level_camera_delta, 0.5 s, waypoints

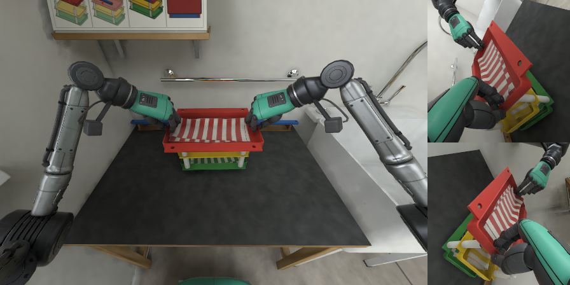R 139 280 371, -2 90 43, -100 -1 -3, 0, tips 15 40 124, 24 53 125, 6 53 125, -10 43 56, -22 42 51. L -147 279 367, -2 91 42, -100 1 -6, 0, tips 15 -43 124, 24 -56 126, 6 -57 124, -10 -42 56, -22 -42 50. Base. Head 0 33. Camera 512, 0 68 73, 100 0 0

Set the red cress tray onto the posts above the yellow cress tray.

R500500500500500500500t501516494i497489496m499494497r500500500l501498502 L499500500500500500501t502484493i498509497m500506497r500501501l501501500 B511500500
